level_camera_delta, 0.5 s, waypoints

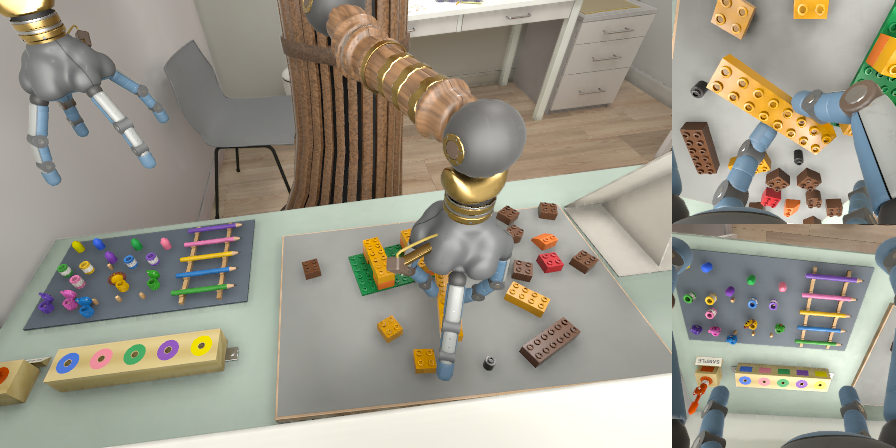R -438 326 567, 0 100 0, 83 0 -56, 195, tips 0 -110 179, 109 0 179, 0 109 179, -109 0 179. L 139 504 333, 1 100 -1, -97 1 26, 26, tips 0 24 178, 137 0 165, 2 -22 177, -136 0 166. Base. Camera 595, -6 71 70, 100 9 0

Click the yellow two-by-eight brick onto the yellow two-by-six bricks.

R500500500 L483492529501541501485t500476485i489500507m497533478r505500504 B500500500
